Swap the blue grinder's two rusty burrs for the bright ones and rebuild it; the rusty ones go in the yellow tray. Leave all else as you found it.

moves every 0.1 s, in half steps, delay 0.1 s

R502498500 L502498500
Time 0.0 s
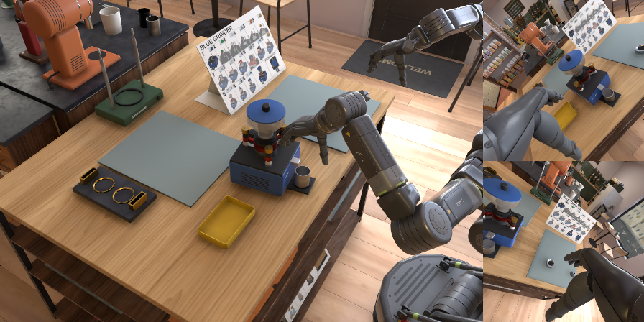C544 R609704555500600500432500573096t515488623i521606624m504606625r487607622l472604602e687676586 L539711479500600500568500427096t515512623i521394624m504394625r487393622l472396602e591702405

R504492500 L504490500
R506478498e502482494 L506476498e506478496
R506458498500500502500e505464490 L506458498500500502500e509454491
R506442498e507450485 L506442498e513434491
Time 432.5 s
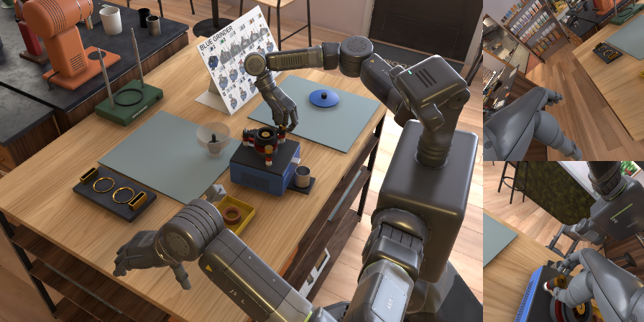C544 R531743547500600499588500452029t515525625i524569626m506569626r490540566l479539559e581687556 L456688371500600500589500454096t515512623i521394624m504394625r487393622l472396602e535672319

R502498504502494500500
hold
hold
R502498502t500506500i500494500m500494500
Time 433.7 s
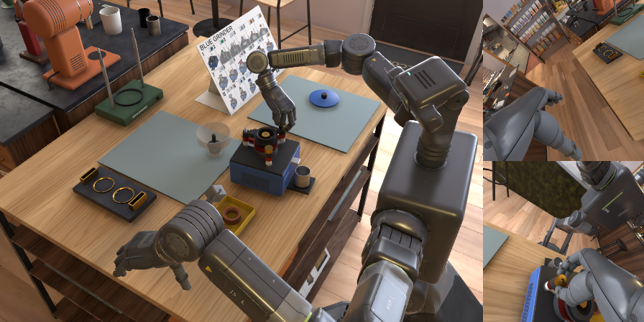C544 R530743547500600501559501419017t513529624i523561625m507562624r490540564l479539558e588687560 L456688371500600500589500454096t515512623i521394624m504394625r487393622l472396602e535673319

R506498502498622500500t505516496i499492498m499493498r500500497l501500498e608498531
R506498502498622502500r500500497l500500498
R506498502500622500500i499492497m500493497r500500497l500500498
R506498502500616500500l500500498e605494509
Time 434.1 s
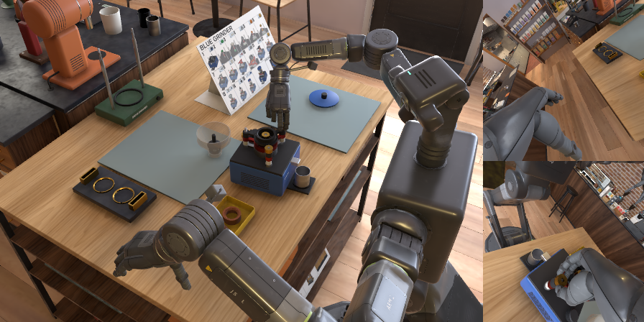C544 R530743547500600500471501404016t513531624i524562625m506562625r490540560l479539554e612688566 L456688371500600500589500454096t515512623i521394624m504394625r487393622l472396602e535672319

R506498502500614502500i498491497r500501498l500501498
R506498500500604502500
R506498500500594502500
R504498500500586502500t505513496i499489497m500491497r500501499l500501499e538484493
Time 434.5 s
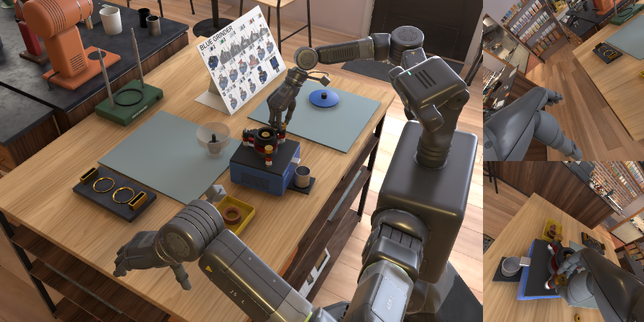C544 R530743548501600500418501443016t514532624i523563625m506563625r490541558l479540552e625687567 L456688371500600500589500454096t515512623i521394624m504394625r487393622l472396602e535672319

R504498500500582502500
R506500498500580500500e512502499
R506500498500582500500i498489496m499491496r499501499l500501499e498522504
R506500500500588500500e480522505
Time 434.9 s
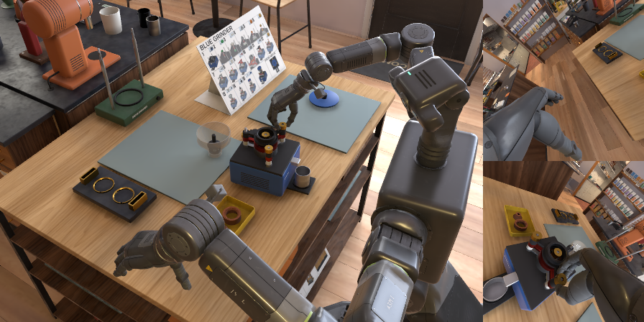C544 R530743547500600500400500503016t515532624i524563626m507563625r490542557l478541551e630686566 L456688371500600500589500454096t515512623i521394624m504394625r487393622l472396602e535672319

R504498500502592500500
R504498500502600500500
R504498500502610500500
R504498500502618500500e391460485
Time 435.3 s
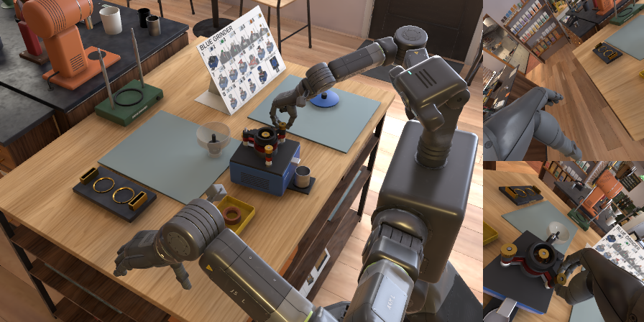C544 R530743548500600499416500555016t516532624i524563625m506562625r490542556l478542551e624686567 L456688371500600500589500454096t515512623i521394624m504394625r487393622l472396602e535672319

R502498500502620498500t501513496m500493497r500501499
R502498500502620498500
R502498500500622498500e387484465
R504498502500622498500m500495498e401476459
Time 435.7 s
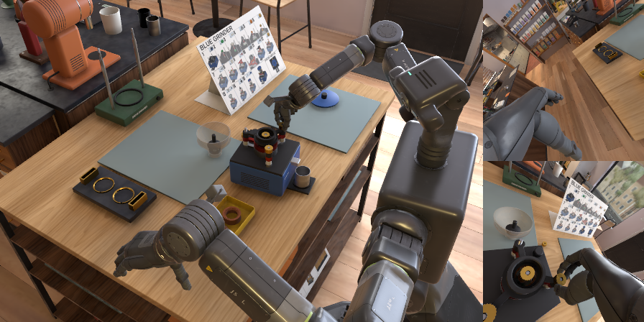C544 R530743547500600499482500598016t517531624i524563625m506561624r490543556l478542551e602680563 L456688371500600500589500454096t515512623i521394624m504394625r487393622l472396602e535672319

R504498502500620498500e415460452
R504498502502620498500e426456449
R504498502502622500500t500515495e439472456
R504498502502600500500
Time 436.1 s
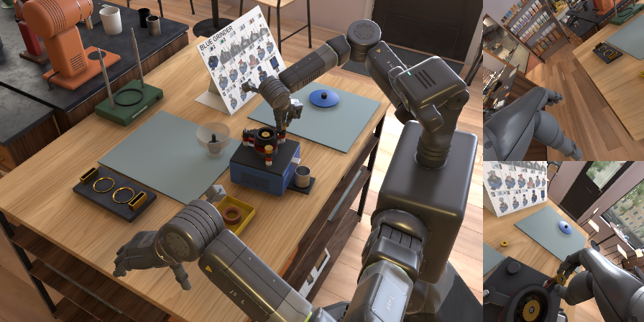C544 R530743547500600500568500573016t516530624i524562625m506560624r490543556l478542551e582672552 L456688371500600500589500454096t515512623i521394624m504394625r487393622l472396602e535672319

R504498502500556500500e481498487
hold
hold
Rt503517495i498492497
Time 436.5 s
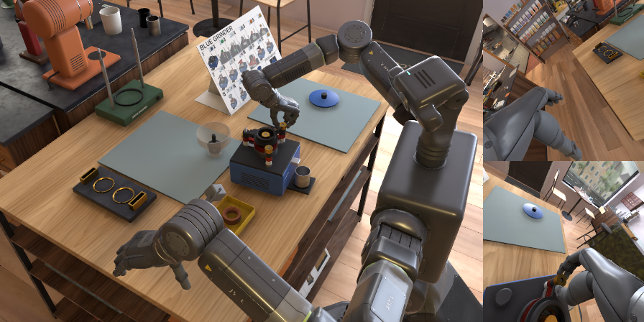C544 R530743547500600500590500544016t514529624i524561625m506560624r490543556l478542551e579672550 L456688372500600500589500454096t515512623i521394624m504394625r487393622l472396602e535672319

Rt502514496i498494498m500497499
Rt501505499i499498500m500499500
R504498502500492500500t500499500i501500500m500501500
R504498502500456500500t500499500i501501500
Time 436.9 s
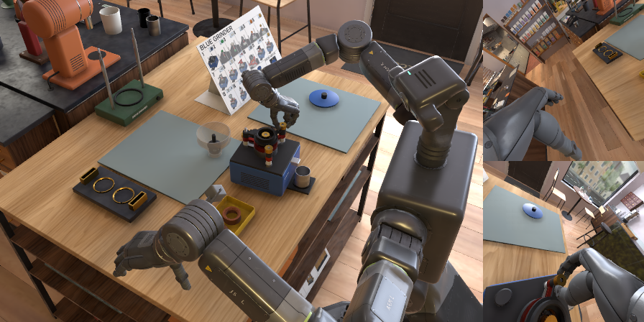C544 R530743547500600500590500544017t515529624i524562625m506560625r490543556l478542551e579672550 L456688371500600500589500454096t515512623i521394624m504394625r487393622l472396602e535672319

R504498502498412502500t499499500i500502500m500502500
R504498502498384502500t499498500i500502500m500503500
R504498502500380500500t500497500i500503500m500504500e564480524
R502498502500380500500t500497500
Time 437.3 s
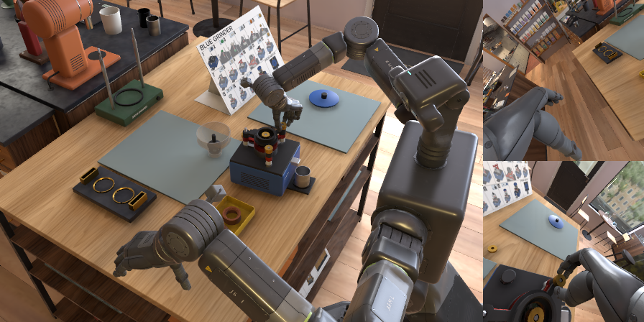C544 R531743547500600500550500587023t514526624i524564625m506563625r490543556l478542551e588669554 L456688371500600500589500454096t515512623i521394624m504394625r487393622l472396602e535672319

R502500500500380500500t500499500i500503500m500504500r500498502l500499502
R502500500500380500500i499503500r500499503l500499503e603534547
R502500502500380500500t501501500m500503501r500498507l501498506
R502498502498378502500l501499503e625566542
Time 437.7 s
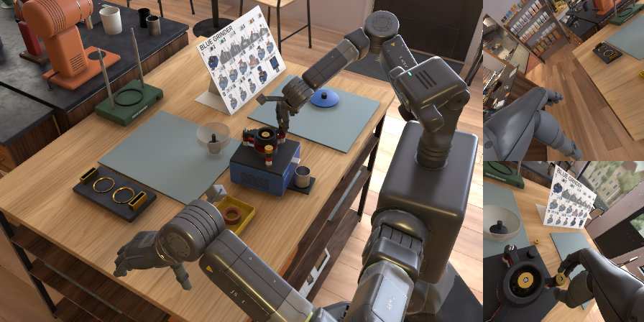C544 R531743547501600500470500595028t514524624i524568625m506568625r490541558l478541553e607674562 L456688371500600500589500454096t515512623i521394624m504394625r487393622l472396602e535672319

R502498502498380502500r500500503
R502500502500390502500r500500502l500500502
R500500502500398502500r500500502
R500500502498406500500r500500502
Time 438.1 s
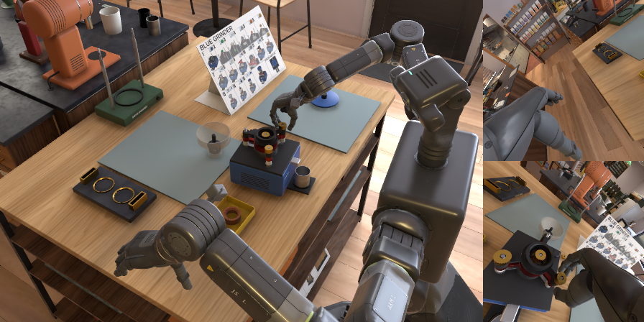C544 R531743547501600500416501554029t515525624i524569625m506569625r490541563l478540556e623682566 L457688371500600500589500454096t515512623i521394624m504394625r487393622l472396602e535672319

R498498504498412500500r500500502l500500501
R498498504498416502500
R500498504498416502500l501500501
R500498502498414500500e482532507
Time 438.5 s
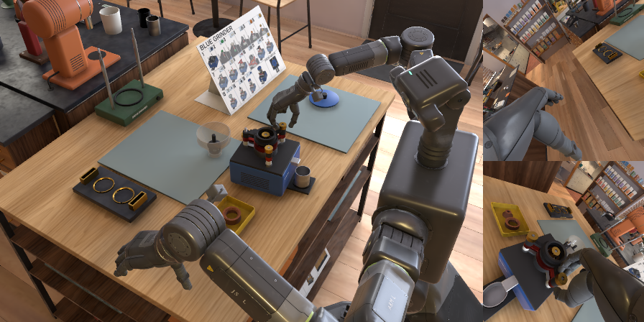C544 R531743547501600501400501495029t515525624i524569625m506569626r490540565l478540558e631688566 L456688371500600500589500454096t515512623i521394624m504394625r487393622l472396602e535672319

R500500502498410500500
R500502502500400500500l500499501
R498500502500392500500
R500498500500384500500
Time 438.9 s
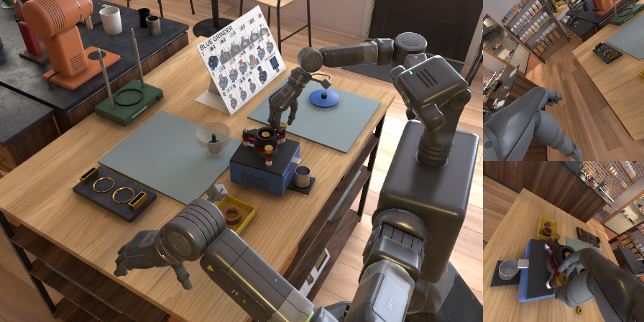C544 R531743548501600500421501439029t515525624i524569625m506569626r490540566l479540559e625692567 L457688371500600500589500454096t515512623i521394624m504394625r487393622l472396602e535672319

R500500498498382500500e393500491
R500500500500378500500
R500498500500378500500
R500500500500378500500e392496469
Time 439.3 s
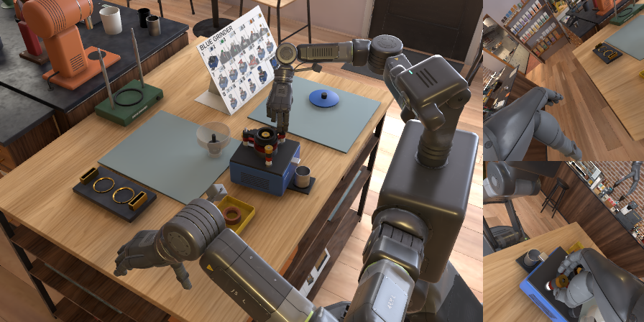C544 R531743547500600500489500401029t515525624i524569625m506569626r490540566l479539560e606693566 L456688371500600500589500454096t515512623i521394624m504394625r487393622l472396602e535672318

R500500500502378500500
R502498502504378500500e413470462
R502496502504378500500e429454459 Le500498500
R502496504504408498500
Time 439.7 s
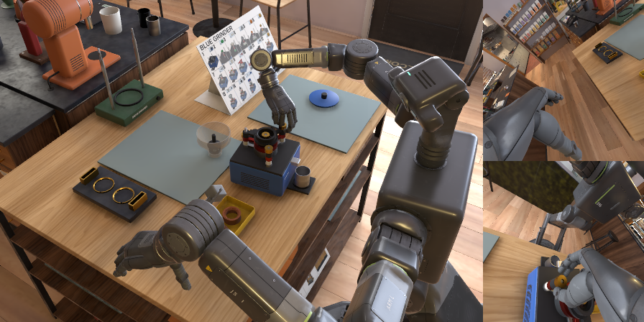C544 R530743547499600499566500425029t515525624i524569625m506569626r490540566l479539560e587692560 L456688371500600500589500454096t515512623i521394624m504394625r487393622l472396602e535672319

R504498502502452498500e477480484
R504498504
R504498504502498500500
hold
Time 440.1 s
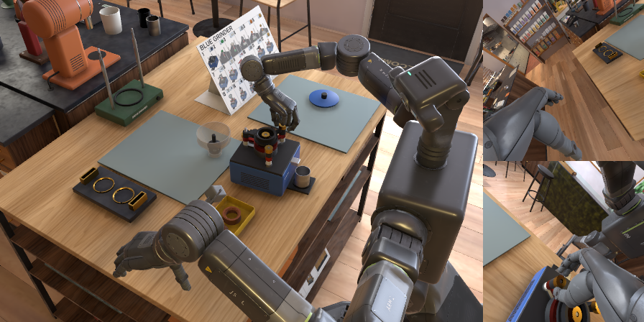C544 R531743547500600499591500458029t515524624i524569625m506569625r490540566l479539560e581686556 L456688371500600500589500454096t515512623i521394624m504394625r487393622l472396602e535672319

R502498502i500497500m500496500
Ri500492500m500491500
R502500502500502500500i500490500m500494500e500490498 Le500502500
Ri500495500m500494500e500486496
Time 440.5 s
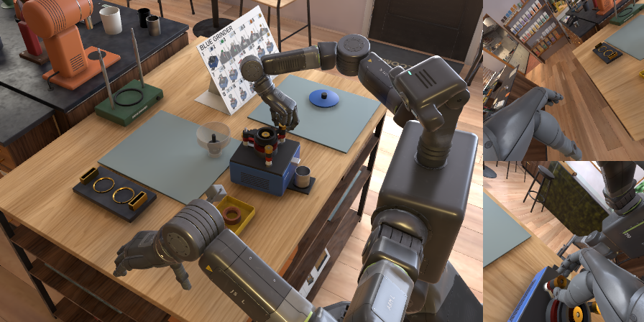C544 R531743547500600500591500458025t515524624i524565625m506565626r490540566l479539560e581686556 L456688371500600500589500454096t515512623i521394624m504394625r487393622l472396602e535672319

R502498502500514500500t500503500i500500499m500498500
R502498502500552502500t500509498i500499499m500496498r500500499l500500499e519498511
R502498502500594502500t501515497i499495499m499494497r500500497l501500497
R504500502500616500500t502517495i499493498m499491496
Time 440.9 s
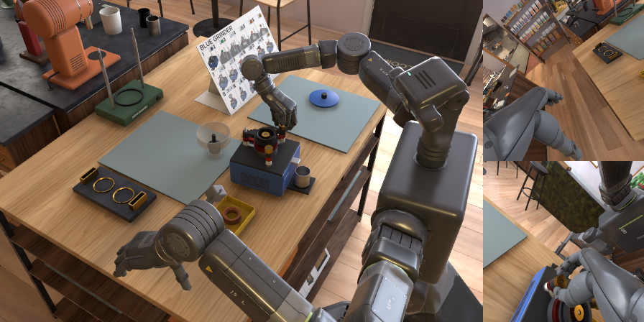C544 R530743547500600500584500446019t515526624i524561625m507561626r490540566l478539559e582685556 L456688371500600500589500454096t515512623i521394624m504394625r487393622l472396602e535673319

R504500502498622500500r500500497l501501497
R504498502500622500500t502516496i499492498m500489496r500500497e597504536
R504498502500622502500m500488495l500500498
R504498502500622502500r500500497l500500498e612494525
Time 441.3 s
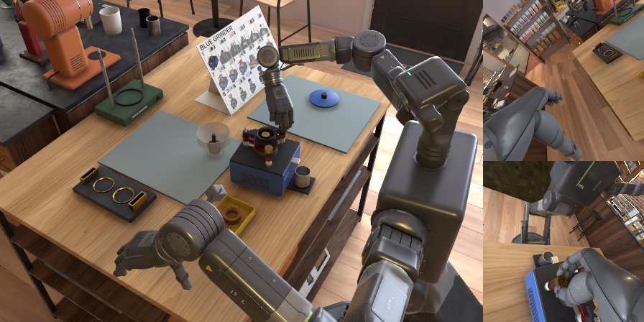C544 R530743547500600501520500402016t514529624i524559625m506561626r490540562l479540556e596687563 L456688371500600500589500454096t515512623i521394624m504394625r487393622l472396602e535673319

R504500504498622502500t503516496l500500498
R504500504498618502500
R506500506500614502500r500501498l500501498e596492502
R506500504500602502500
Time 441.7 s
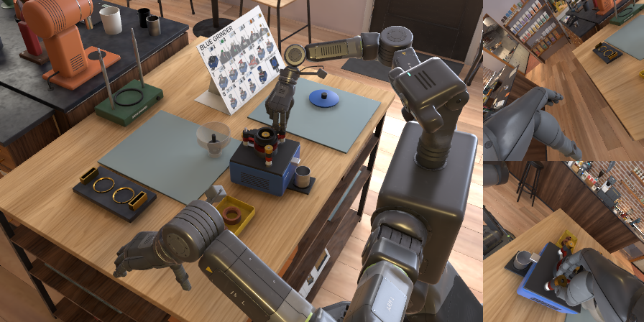C544 R530743547500600500435500424016t514529624i524559625m507562626r490540559l479540553e622686566 L456688371500600500589500454096t515512623i521394624m504394625r487393622l472396602e535673319

R506500504500590500500
R506500504500584500500t504514496i498491496r500501498l500501499
R506500502500580500500e524492496
R508500501500580500500e516508501
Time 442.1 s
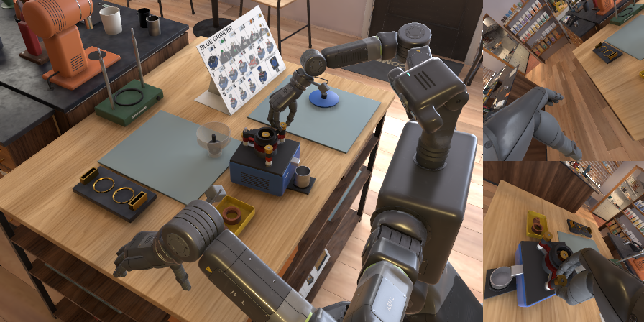C544 R530743547501600500405500469016t515530624i524560626m507562626r490541557l478541552e629683566 L456688371500600500589500454096t515512623i521394624m504394625r487393622l472396602e535673319

R508500501500578500500t502513496r499502499e500520504
R508500501502584500500e486526507
R508500501502592500500e462526507
R506500502502600500500e438510504
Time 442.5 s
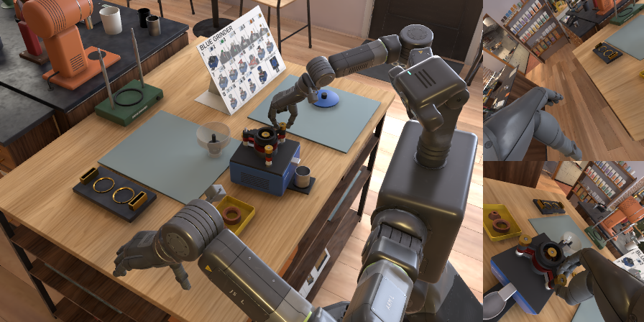C544 R530743547500600499403500522016t516531624i524561625m507562626r490543556l478542551e629686566 L456688371500600500589500454096t515512623i521394624m504394625r487393622l472396602e535672319

R506500500500608498500
R506500500500616498500
R506500500502622498500e380460478
R506500500502622498500
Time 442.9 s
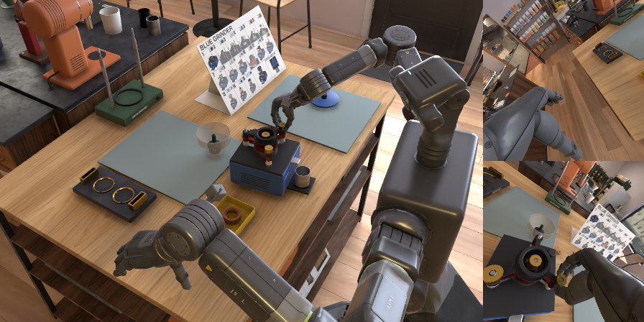C544 R530743548499600499442501582016t518530624i524561625m507561626r490543556l478542551e614685566 L456688371500600500589500454096t515512623i521394624m504394625r487393622l472396602e535672319

R508500499502624498500t499514496e387470463
R508500497500622496500e399460455
R506500500502622496500e408452448
R506498500502620498500e422460449
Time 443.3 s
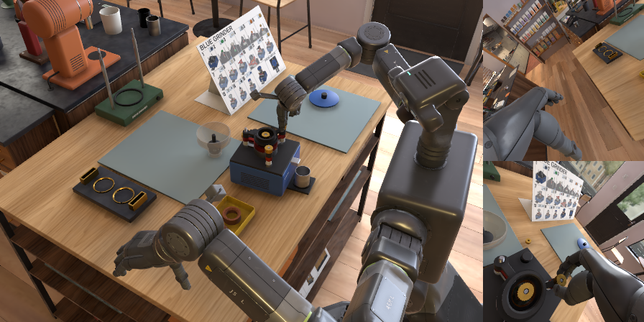C544 R530743548499600499521501598016t518529624i524560625m507560626r490543556l478542551e593678560 L456688371500600500589500454096t515512623i521394624m504394625r487393622l472396602e535672319

R506498498502622498500e437470454
R506498498500604498500t498515495m499490495e456488469
R504498500500562498500
hold
